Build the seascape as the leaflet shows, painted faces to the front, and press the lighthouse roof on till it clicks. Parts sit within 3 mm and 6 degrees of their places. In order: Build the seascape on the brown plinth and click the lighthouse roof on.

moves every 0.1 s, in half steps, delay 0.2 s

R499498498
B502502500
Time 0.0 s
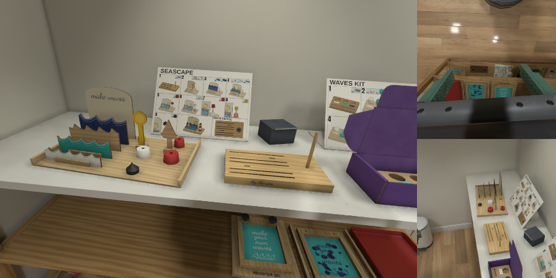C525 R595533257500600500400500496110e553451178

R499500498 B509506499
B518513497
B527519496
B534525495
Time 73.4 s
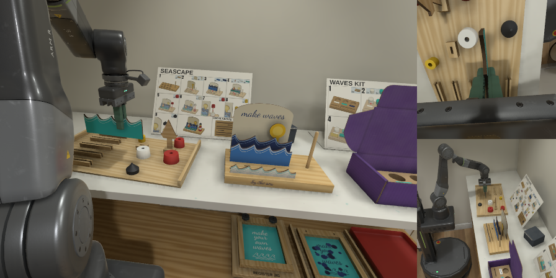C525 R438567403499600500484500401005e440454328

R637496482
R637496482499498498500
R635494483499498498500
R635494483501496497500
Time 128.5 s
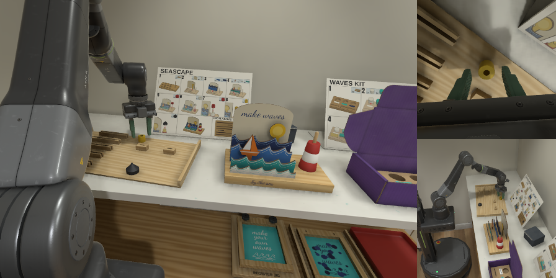C525 R438592441500600500585500552050e435477366

hold
R502498499500500500460
R502498499500500500460
R502498499500500500460
R501498497
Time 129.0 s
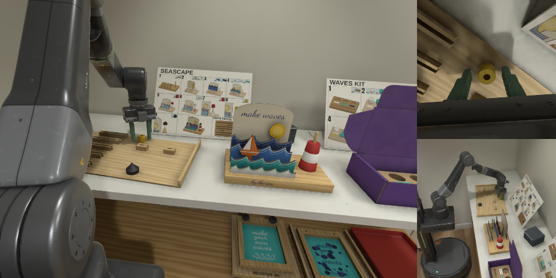C525 R438594441500600500585500552050e435478368

R501498497500500500463
hold
hold
hold
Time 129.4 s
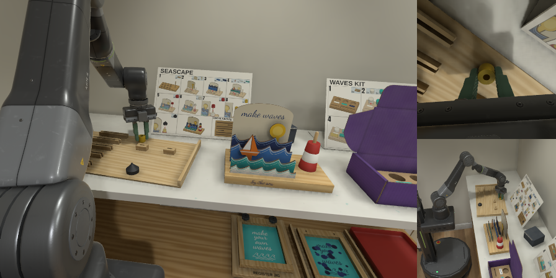C525 R438594441500600500585500552027e435478368

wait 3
R502470499
R505442497
R525424483
R550420467
R576430452500498500500
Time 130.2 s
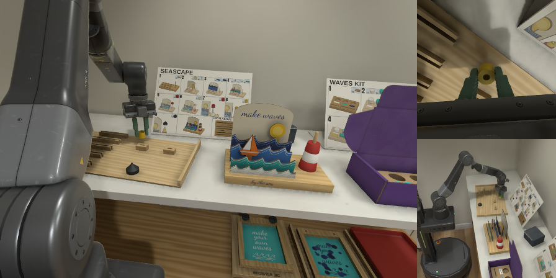C525 R438586441500600500585500552027e437473363

R594448443
R603462439
R606468439
R608470443500498500500
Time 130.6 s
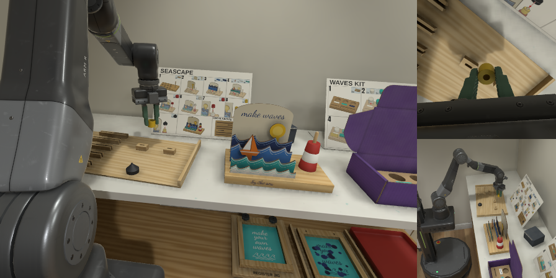C525 R456572430500600500585500553027e446464350

R609472444
R612472448
R614472451499498498500
R615470453
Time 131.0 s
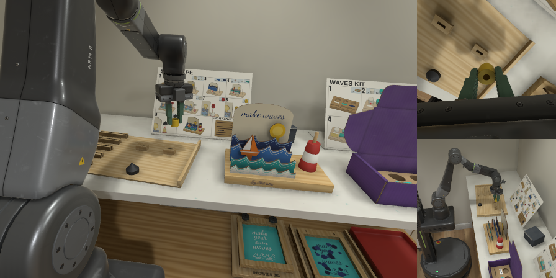C525 R476567418499600501585500553027e453460343

R616470457
R616470462
R615470464499498498500
R617470466
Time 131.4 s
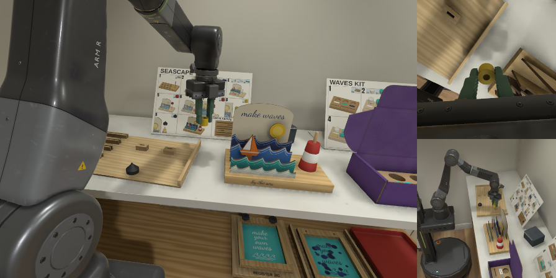C525 R501561408499600500584500554027e462458337

R619470469
R619470474500498500500
R619470476
R619470481
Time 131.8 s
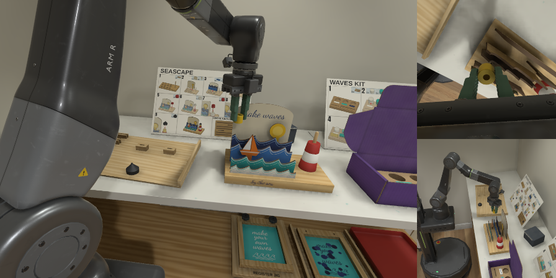C525 R527554401500600500584500555027e472459336

R620470485501498497500
R619472491
R618476494
R612494495
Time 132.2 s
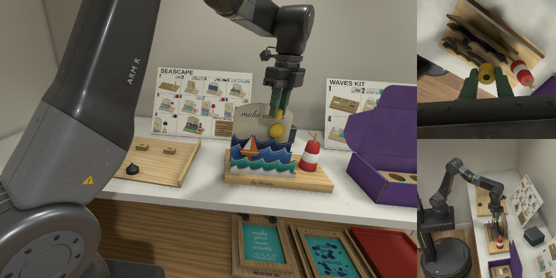C525 R554548396499600500583500556027e485465339

R598512495
R564530499
R531538499
R506524498
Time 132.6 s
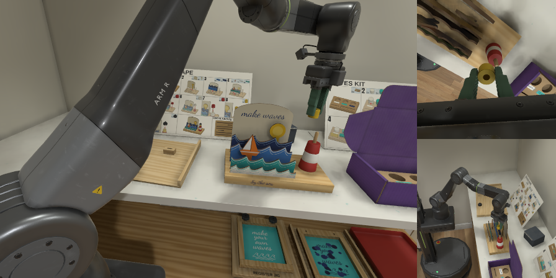C525 R581547395499600500583500556027e504479346

R499506498
hold
hold
hold
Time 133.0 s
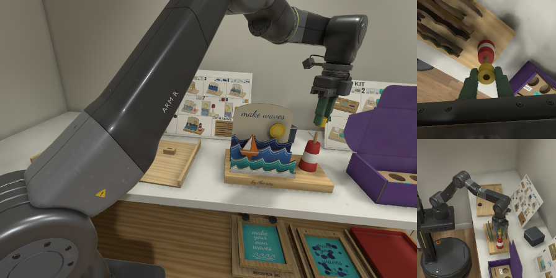C525 R583552395500600500583500556027e505480346

hold
R496498498
R493498497
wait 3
R499508498
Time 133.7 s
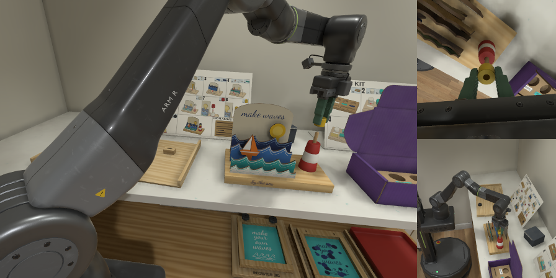C525 R582552395500600500583500556027e504480346

R499518498
R499520498
R496516498
R496514498
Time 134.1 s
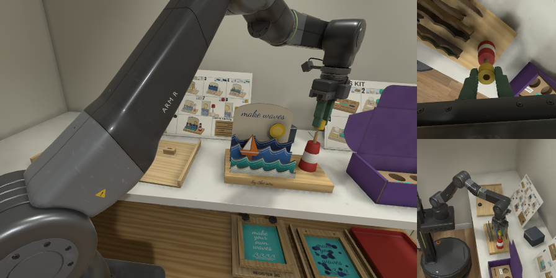C525 R583555395500600500583500556027e505480347

R499514498
R499518498
R499520498
R497522499
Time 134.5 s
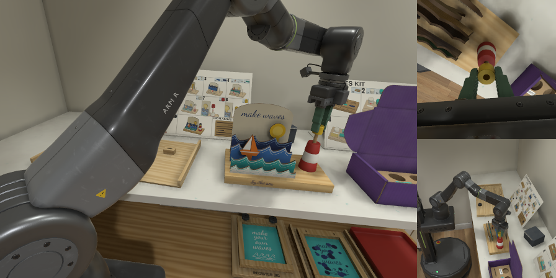C525 R583559395500600500583500556027e505481347

R496524498
R496522498
R499516498500500500510
R499508498500500500509
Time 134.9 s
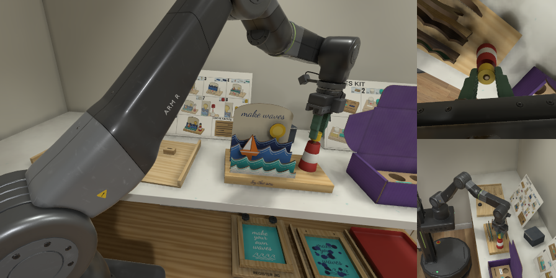C525 R583564395500600500583500556027e506482347

hold
hold
hold
hold
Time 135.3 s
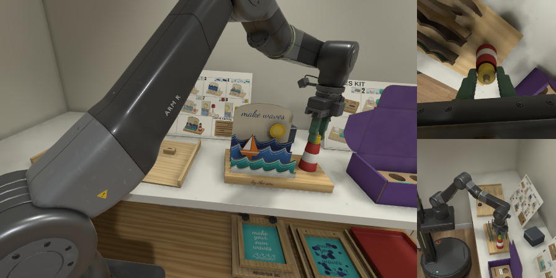C525 R583566395500600500583500556036e506482348

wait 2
R496468498
R496438498
R489416498
R476416497
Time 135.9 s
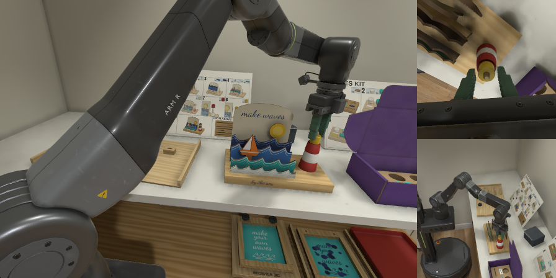C525 R583562395500600500583500556036e506482348

R441436494
R405464491500498500524
R382492489
R375512489
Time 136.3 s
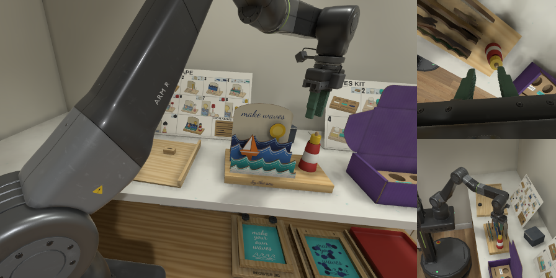C525 R574547395500600500582500557036e499475344

R374522490
R372522489
R372522489500498500500
R374524487
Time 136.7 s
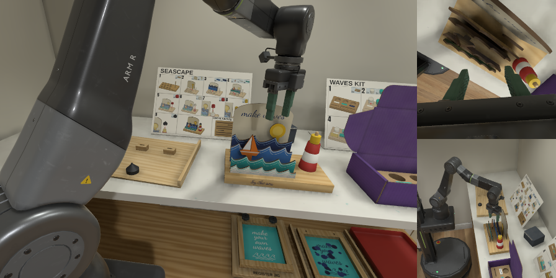C525 R543551393501600500582499557060e478460334

R372524489
R372522489499498503500
R372522489
R375524489
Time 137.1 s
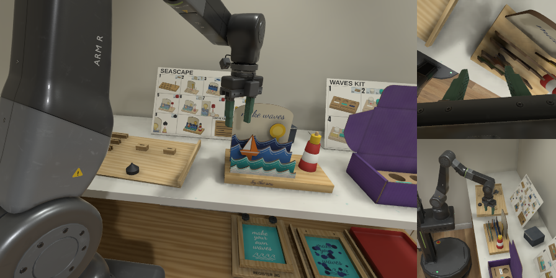C525 R515556391501600500581499558060e464455327

R375524489
R374524490500498500500
R374522490
R374524490501498502500
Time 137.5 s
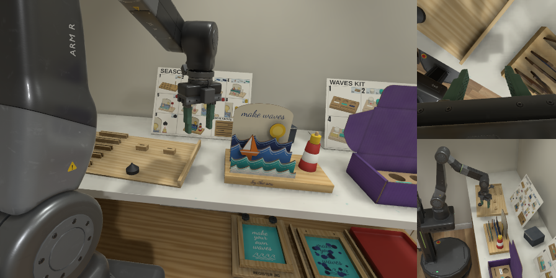C525 R488562389501600500581499559060e454452320

R375526489
R376530491
R386544491
R402558493
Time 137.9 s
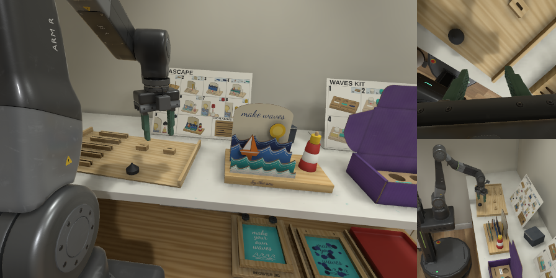C525 R464567388501600500580499560060e449451317

R437560496
R470552498
R491530501
hold
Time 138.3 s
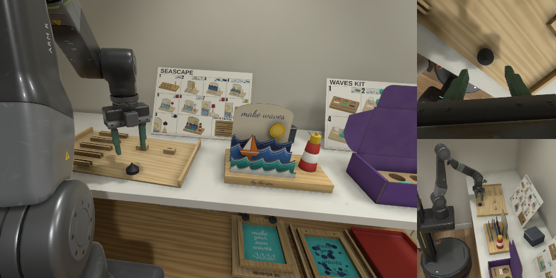C525 R446579386501600500580499560060e443452322

R500500500
hold
hold
hold
R502500499
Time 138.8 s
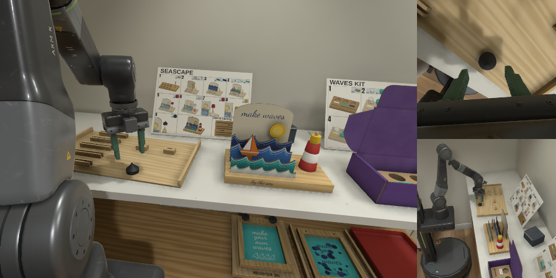C525 R445581387500600500580500560060e442453326

R504500499
hold
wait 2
R500528500
R500558500
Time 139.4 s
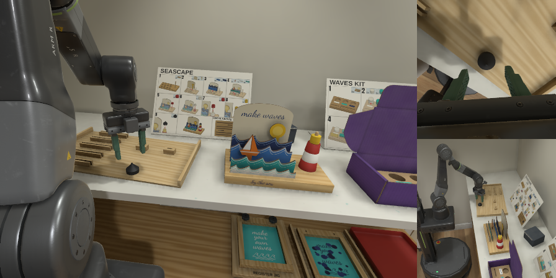C525 R446581387500600500580500560060e442453326

R500566500
R500554500
R501530497
R501510497
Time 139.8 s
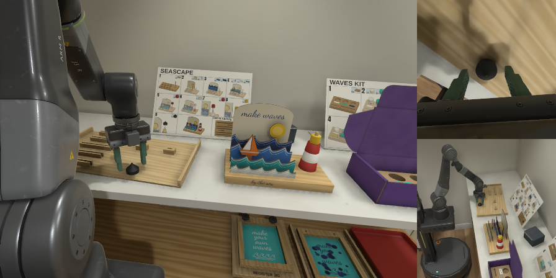C525 R446593387500600500580500560060e440457335

hold
R500498500500498500460
R500498500500498500460
R500498500500500500460
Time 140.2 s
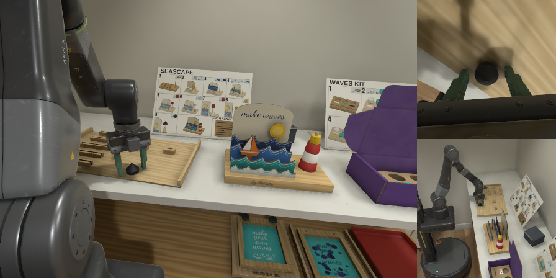C525 R446595387500600500580500560060e439458339

hold
hold
R501500497500500500461
hold
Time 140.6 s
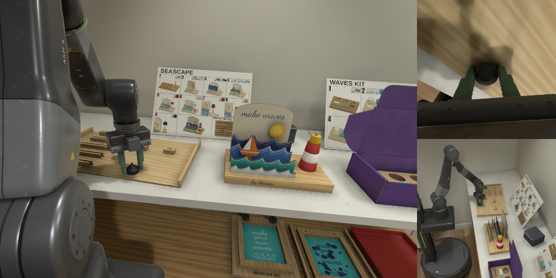C525 R446595387500600500580500560037e439458339

hold
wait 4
R503468498
R509436496
R540418488
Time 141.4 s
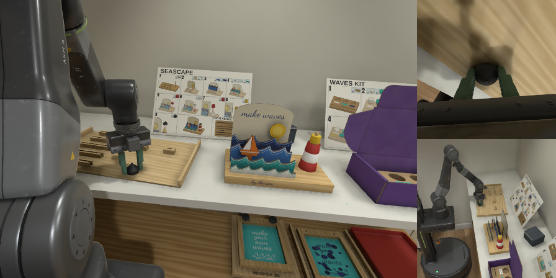C525 R446595387500600500580500560037e439458339

R574418482
R604432476
R619448474500502500500
R628460475
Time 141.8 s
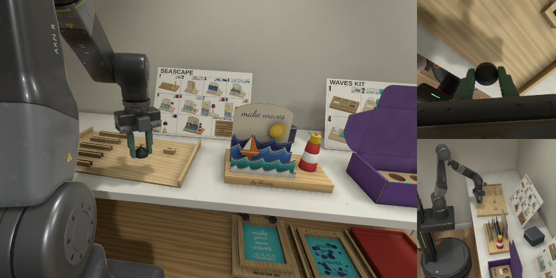C525 R460576383500600500580500560037e447452320

R630464479
R631464488
R631464492498502497500
R631466499
